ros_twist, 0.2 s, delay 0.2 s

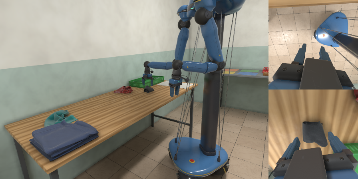R 424 -372 85, 0 0 -100, 84 -54 0, 94. L 272 225 141, 7 -11 -99, -81 -58 1, 45. Base. Camera 565 1399 505, 1 -97 -26, -100 1 -5

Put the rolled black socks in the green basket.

right_twist: {linear: {x: 0.000, y: 0.000, z: -0.088}, angular: {x: 0.00, y: 0.00, z: 0.00}}
right_gripper: {position: 0.094}
left_twist: {linear: {x: 0.000, y: 0.001, z: -0.089}, angular: {x: 0.00, y: 0.00, z: 0.00}}
left_gripper: {position: 0.045}
cmd_vel: {linear: {x: 0.000, y: 0.000}, angular: {z: 0.00}}
